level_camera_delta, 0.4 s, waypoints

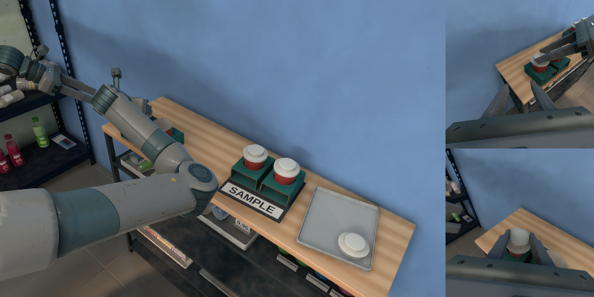R -248 610 958, 10 58 81, 99 -1 -12, 52. L -417 597 998, 75 59 29, 36 0 -93, 60. Base. Camera 724, 4 63 78, 100 -6 0

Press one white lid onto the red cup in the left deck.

R501487499497500501513 L500499499500500500500 B500500500
